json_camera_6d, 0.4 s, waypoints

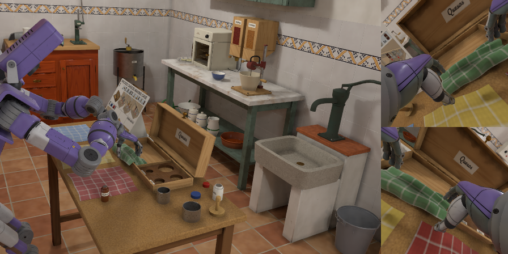R -299 128 1865, -8 93 36, 87 -11 49, 75, tips 15 2 124, 21 92 126, 4 92 125, -12 92 121. L -387 67 2008, -8 93 36, -87 12 -49, 74, tips 15 -2 124, 21 -91 125, 4 -92 126, -13 -92 122. Base. Camera 877, 8 -93 -35
{"right": {"position": [-0.299, 0.128, 1.865], "rotation": [-0.493, -0.345, 0.799, 0.866, -0.115, 0.486], "gripper": 0.075, "thumb": [0.015, 0.002, 0.124], "index": [0.021, 0.092, 0.126], "middle": [0.004, 0.092, 0.125], "ring": [-0.012, 0.092, 0.121]}, "left": {"position": [-0.387, 0.067, 2.008], "rotation": [0.495, 0.345, -0.798, -0.866, 0.115, -0.487], "gripper": 0.074, "thumb": [0.015, -0.002, 0.124], "index": [0.021, -0.091, 0.125], "middle": [0.004, -0.092, 0.126], "ring": [-0.013, -0.092, 0.122]}, "base": [0.000, 0.000, 0.000]}

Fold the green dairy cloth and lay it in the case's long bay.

{"right": {"position": [-0.310, 0.147, 1.865], "rotation": [-0.493, -0.345, 0.798, 0.866, -0.114, 0.486], "gripper": 0.078, "thumb": [0.015, 0.000, 0.124], "index": [0.021, 0.094, 0.126], "middle": [0.004, 0.093, 0.125], "ring": [-0.012, 0.094, 0.121]}, "left": {"position": [-0.398, 0.085, 2.008], "rotation": [0.488, 0.345, -0.802, -0.870, 0.112, -0.481], "gripper": 0.077, "thumb": [0.015, 0.000, 0.124], "index": [0.021, -0.093, 0.125], "middle": [0.004, -0.093, 0.125], "ring": [-0.013, -0.094, 0.121]}, "base": [0.000, 0.000, 0.000]}
